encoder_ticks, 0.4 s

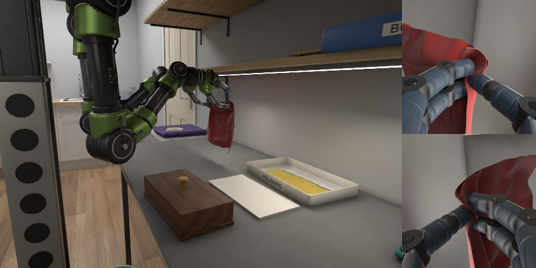R joints -29 -4 135 -40 -52 -150, 550 -81 1072, 72 -2 -69, -69 2 -72, 0, tips 0 -4 144, 12 7 146, -12 6 147. L joints -25 -5 135 -32 -49 -156, 554 93 1066, 72 -2 -70, 70 -2 72, 0, tips 0 7 144, 12 -4 146, -12 -4 146. Torso joints 617. Base. Camera 7 -920 1147, 45 87 -20, 89 -45 1
1714,2000,3579,1590,1456,338,0,0,-4,144,12,7,146,-12,6,147,1765,1987,3584,1687,1494,272,0,0,7,144,12,-4,146,-12,-4,146,617,0,0,2048

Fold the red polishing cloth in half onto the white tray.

1714,2006,3581,1575,1463,343,0,0,18,131,12,-9,138,-12,-14,136,1768,1992,3589,1685,1506,271,0,0,-14,132,12,14,137,-12,13,137,617,0,0,2048
